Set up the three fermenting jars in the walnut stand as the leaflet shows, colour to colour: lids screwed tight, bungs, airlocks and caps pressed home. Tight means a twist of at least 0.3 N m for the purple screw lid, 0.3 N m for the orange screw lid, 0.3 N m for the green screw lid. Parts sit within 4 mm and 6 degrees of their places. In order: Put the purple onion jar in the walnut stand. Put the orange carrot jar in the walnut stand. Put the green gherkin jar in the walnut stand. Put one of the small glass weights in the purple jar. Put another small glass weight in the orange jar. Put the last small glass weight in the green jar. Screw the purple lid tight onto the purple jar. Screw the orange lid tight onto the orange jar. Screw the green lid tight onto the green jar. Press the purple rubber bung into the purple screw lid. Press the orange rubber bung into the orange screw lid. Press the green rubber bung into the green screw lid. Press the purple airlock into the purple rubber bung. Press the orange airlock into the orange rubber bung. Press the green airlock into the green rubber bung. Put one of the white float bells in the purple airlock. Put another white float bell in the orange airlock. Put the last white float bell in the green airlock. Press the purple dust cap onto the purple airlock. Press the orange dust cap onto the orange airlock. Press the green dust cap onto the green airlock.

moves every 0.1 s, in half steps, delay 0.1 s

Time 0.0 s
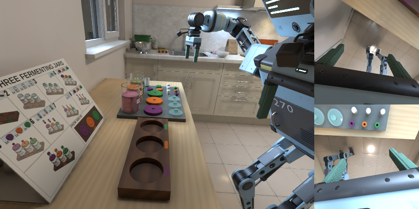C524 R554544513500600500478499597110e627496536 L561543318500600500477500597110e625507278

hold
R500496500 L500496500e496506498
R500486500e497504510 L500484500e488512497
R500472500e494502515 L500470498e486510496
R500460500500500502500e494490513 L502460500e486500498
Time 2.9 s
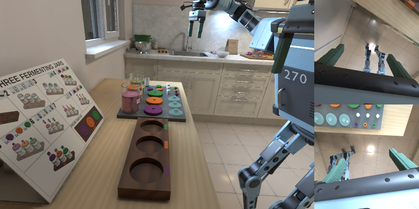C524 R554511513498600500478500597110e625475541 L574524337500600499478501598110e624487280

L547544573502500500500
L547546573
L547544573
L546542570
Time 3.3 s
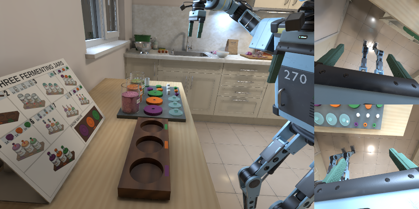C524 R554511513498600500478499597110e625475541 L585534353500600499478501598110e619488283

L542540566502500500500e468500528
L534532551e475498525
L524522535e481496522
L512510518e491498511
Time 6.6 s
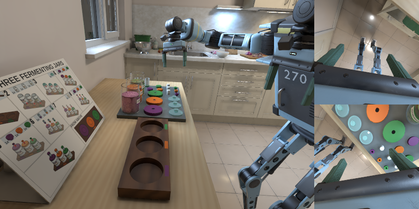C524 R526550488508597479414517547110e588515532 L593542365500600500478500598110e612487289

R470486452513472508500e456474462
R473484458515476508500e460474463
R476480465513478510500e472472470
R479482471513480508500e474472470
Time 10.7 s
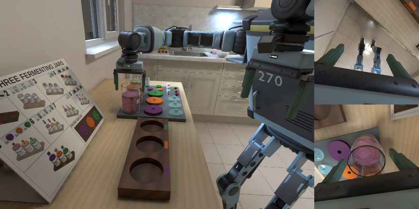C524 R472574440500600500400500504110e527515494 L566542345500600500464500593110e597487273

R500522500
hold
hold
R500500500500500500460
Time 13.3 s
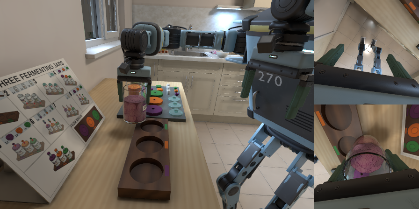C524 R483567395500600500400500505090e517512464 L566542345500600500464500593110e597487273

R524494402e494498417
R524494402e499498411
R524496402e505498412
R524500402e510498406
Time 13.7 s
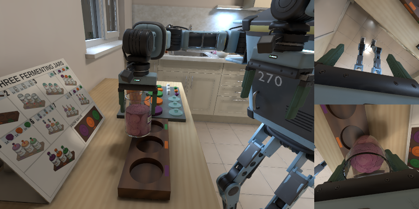C524 R488567373500600500400500504090e516512445 L566542345500600500464500593110e597487273

R522498402e516498403
R524496402e523498400
R524496406e530498403
R521498412e536498408
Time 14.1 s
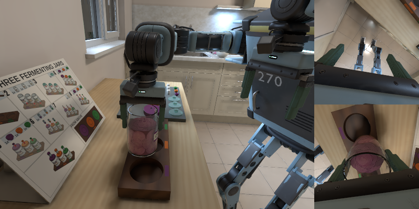C524 R494568349500600500400500505090e522512423 L566542345500600500464500593110e597487273

R517498430e536500424
R512498451e529500443
R505494476e516496472
R503496494e505498493
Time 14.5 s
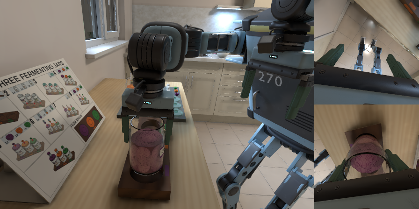C524 R496568340500600500400500504090e528512410 L566542345500600500464500593110e597487273

Re500498500
hold
R502500502
R500504502
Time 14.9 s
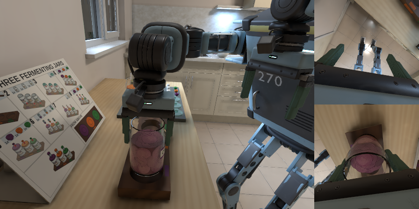C524 R496568340500600500400500504090e528513410 L566542345500600500464500593110e597487273

R499510504
R499514504
R501514504
R502514502
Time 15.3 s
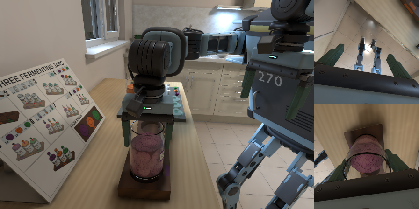C524 R496572341500600500400500505090e527515411 L566542345500600500464500593110e597487273

R502512500
R502516500
R500520500
R500522500
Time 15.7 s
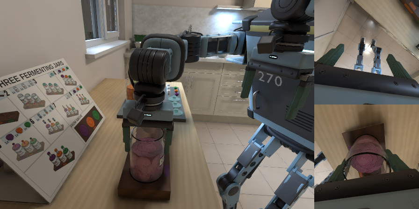C524 R496577341500600500400500505090e528517411 L566542345500600500464500593110e597487273

R502518500
R502510500
hold
hold
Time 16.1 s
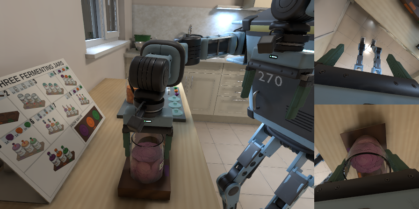C524 R496579341500600500400500504090e528519411 L566542345500600500464500593110e597487273

R500506500500500500518
hold
R500504500
hold
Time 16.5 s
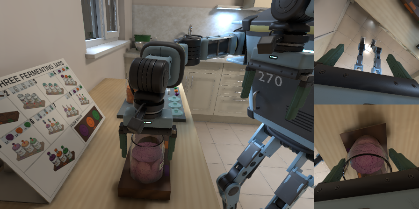C524 R496580341500600500400500504108e528519411 L566542345500600500464500593110e597487273

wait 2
R500478500
R500454500e496468503
R500436500
R500434502
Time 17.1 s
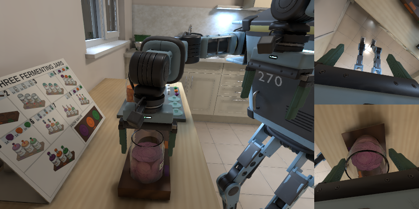C524 R496574341500600500400500504108e527514411 L566542345500600500464500593110e597487273

R499438506
R498448516
R493458541
R487464569
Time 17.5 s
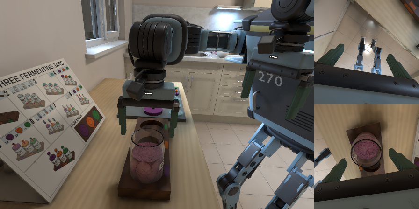C524 R496561344500600500400500504108e525508417 L566542345500600500464500593110e597487273

R483472589e464484594
R484482597e468488597
R483490601e475494602
R481492602
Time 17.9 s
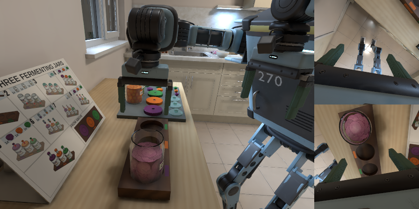C524 R492555366500600500400500504108e517506438 L566542345500600500464500593110e597487273

R481496602
R483500603
R483500603
R481500602e507498588
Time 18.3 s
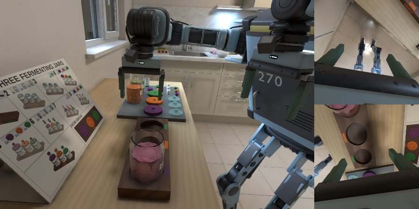C524 R488555386500600500400500504108e516507460 L566542345500600500464500593110e597487273

R481502600e512498584
R483502601e517502585
R483504603e520504579
R481504600e525504576
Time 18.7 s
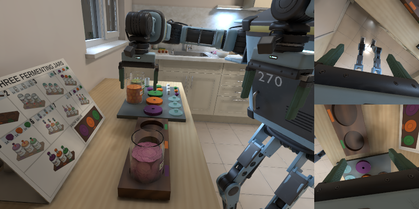C524 R484555408500600500400500504108e520507479 L566542345500600500464500593110e597487273

R481508600e527506572
R481506600e531504570
R481506600
R481506600
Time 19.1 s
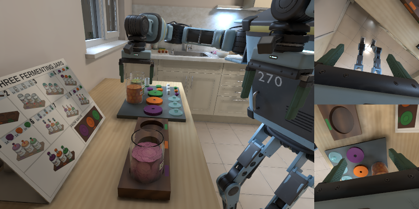C524 R480556431500600499400500504108e527509494 L566542345500600500464500593110e597487273

R481506600
R481506600
R483506599
R484506591
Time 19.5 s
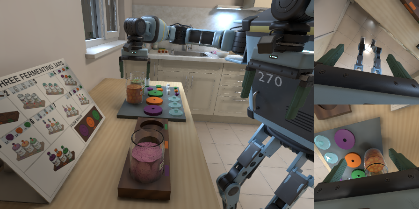C524 R476558453500600500400500504108e534510506 L566542345500600500464500593110e597487273

R487504573e523496527
R490502551e514494516
R495500528
hold
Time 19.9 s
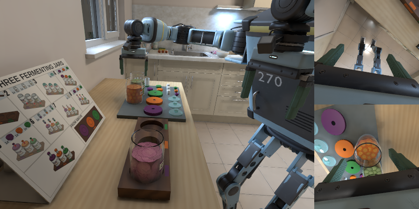C524 R474558468500600499400500504108e538510510 L566542345500600500464500593110e597487273

hold
hold
R500516500
R500536502
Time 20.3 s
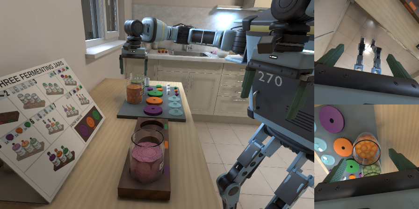C524 R474559468500600500400500504108e538510510 L566542345500600500464500593110e597487273

R500550502
R500554500
R500554500
R500548500
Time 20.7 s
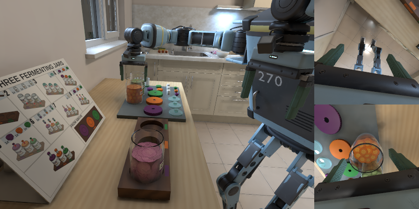C524 R474570468500600500400500504108e538514510 L566542345500600500464500593110e597487273

R500540500
R500530500
R500516500
hold
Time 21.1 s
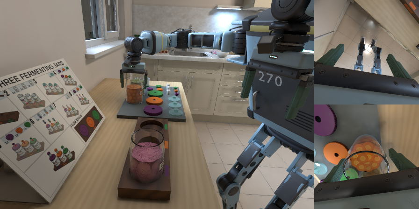C524 R474578468500600500400500504108e538516510 L566542345500600500464500593110e597487273

hold
R500500500500500500460
R498500500500500500460
R498500500500500500460
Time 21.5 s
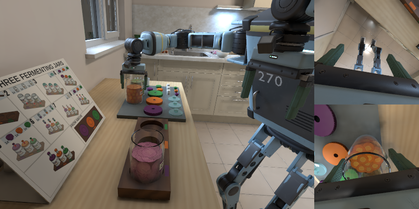C524 R474578468500600500400500504093e538516510 L566542345500600500464500593110e597487273

R500500500500500500460
R500500500500500500490
R500500500500500500490
R500500500500500500490
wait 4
R501484494
R502470486
R507462463e491484491
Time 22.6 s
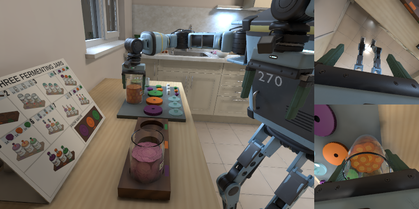C524 R474577468500600500400500504090e538515510 L566542345500600500464500593110e597487273

R516462439
R520466418
R524476408
R524484402
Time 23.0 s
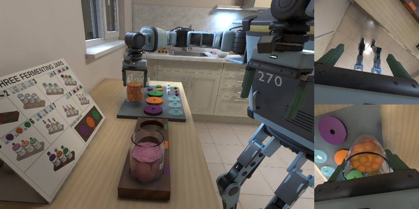C524 R477570453500600500400500504090e533513504 L566542345500600500464500593110e597487273

R524486402e468494454
R524488402e466494447
R524490402e467496443
R524494402e467498439
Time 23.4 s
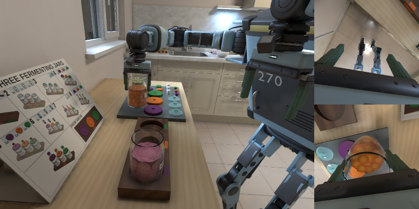C524 R483568432500600500400500505090e526513493 L566542345500600500464500593110e597487273

R524494402e470498436
R524494402e472500432
R524494402e475500428
R524496402e478500423
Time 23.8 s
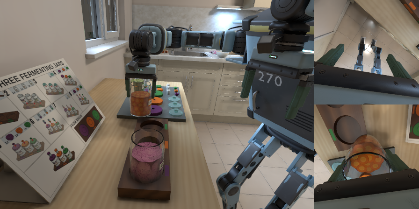C524 R488568410500600500400500504090e519513477 L566542345500600500464500593110e597487273

R524496402e482498421
R524498404e486500420
R524500404e489500412
R522498406e495500415
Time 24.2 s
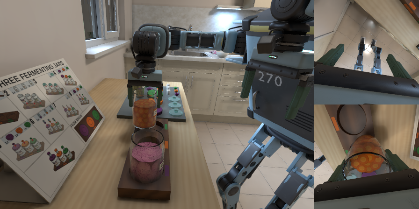C524 R493569386501600500400501505090e516513459 L566542345500600500464500593110e597487273

R521498412e500500419
R519500432e502500436
R514500451e504500454
R507498477e501500474
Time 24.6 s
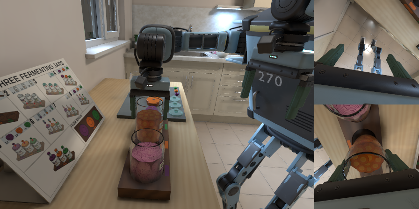C524 R497570371500600500400500504090e516514444 L566542345500600500464500593110e597487273

Re501498494
hold
R500494500
R500498500
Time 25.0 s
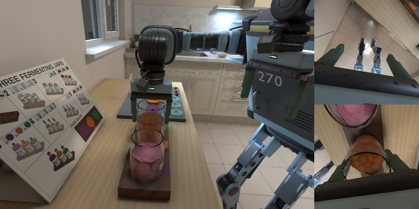C524 R497569369500600500400500504090e517514443 L566542345500600500464500593110e597487273

R502506502
R501516506
R501518506
R500514502
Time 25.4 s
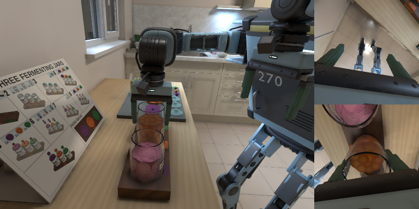C524 R498573370500600500400500504090e517516444 L566542345500600500464500593110e597487273

R500514500
R502518498
R502522500
R500520500
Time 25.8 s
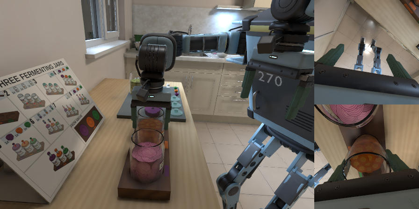C524 R498577370500600500400500504090e517519444 L566542345500600500464500593110e597487273

R500510500
hold
hold
R500506500500500500518
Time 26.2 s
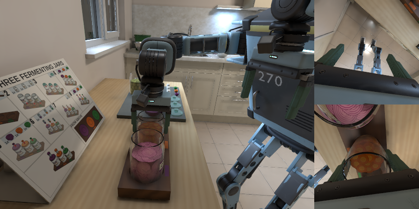C524 R498579370500600500400500504090e517519444 L566542345500600500464500593110e597487273

hold
hold
hold
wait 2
R500478500
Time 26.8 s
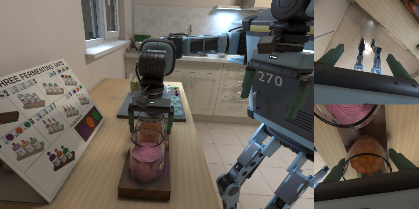C524 R498580370500600500400500504108e517520444 L566542345500600500464500593110e597487273

R500454500e498470502
R500436500
R502434502
R499440506
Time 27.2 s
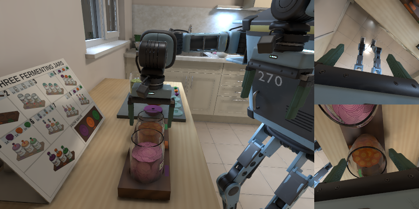C524 R498570370500600500400500504108e516513444 L566542345500600500464500593110e597487273

R496448516
R493456541
R487464567
R485474587e500484581
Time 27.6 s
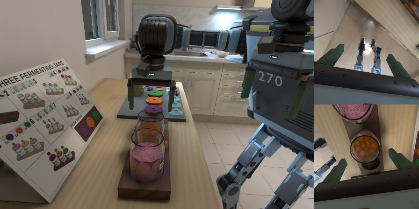C524 R496558378500600500400500505108e516509452 L566542345500600500464500593110e597487273

R484482597e505486587
R483488601
R483490601
R481498600
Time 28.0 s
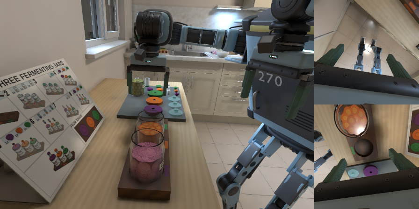C524 R493555398500600500400500504108e518507472 L566542345500600500464500593110e597487273

R481498600
R483500601e528498578
R483500603e533496577
R481502600
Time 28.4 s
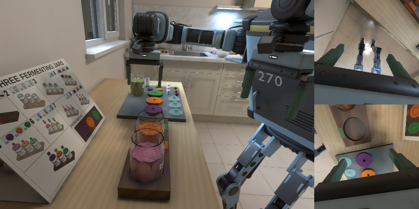C524 R489554420500600500400500504108e524508490 L566542345500600500464500593110e597487273

R481504600
R481504600
R481504600
R481506600
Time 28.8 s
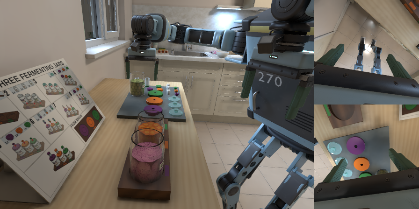C524 R485555443500600500400500504108e533509504 L566542345500600500464500593110e597487273

R483506601e540498547
R481506600
R481504600
R481508600
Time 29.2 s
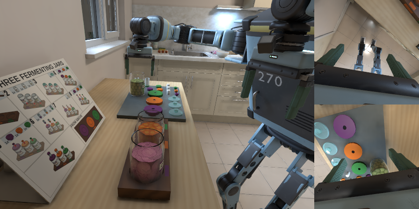C524 R481557465500600500400500504108e542510514 L566542345500600500464500593110e597487273

R481506600
R481506598
R484506591
R487504573
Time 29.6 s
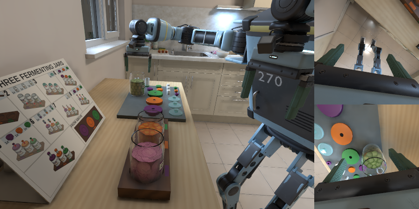C524 R477558487501600500400501504108e547511519 L566542345500600500464500593110e597487273

R490502551
R495502526
R499500508
hold
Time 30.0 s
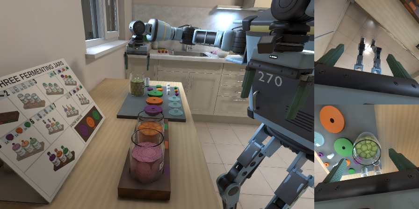C524 R476558496500600500400500504108e548511520 L566542345500600500464500593110e597487273

hold
R498518500
R498536500
R498548500
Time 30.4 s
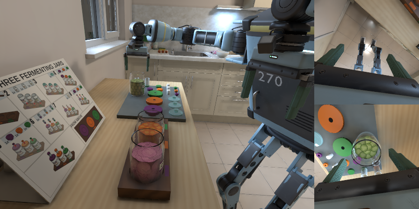C524 R476562497500600500400500504108e548512520 L566542345500600500464500593110e597487273

R500554498
R500554498
R500548500e500502500
R500538500
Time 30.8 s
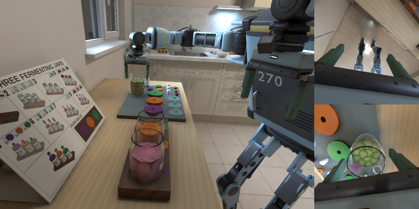C524 R476574496500600500400500504108e548513520 L566542345500600500464500593110e597487273

R500528500
R500518500
hold
hold
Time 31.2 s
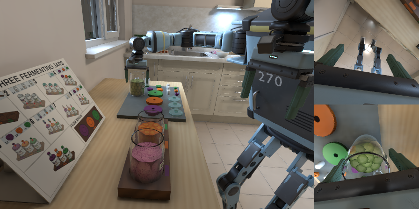C524 R475578497500600500400500504108e548514519 L566542345500600500464500593110e597487273

R500500500500500500460
R500500500500500500460
R500500500500500500460
R500500500500500500460
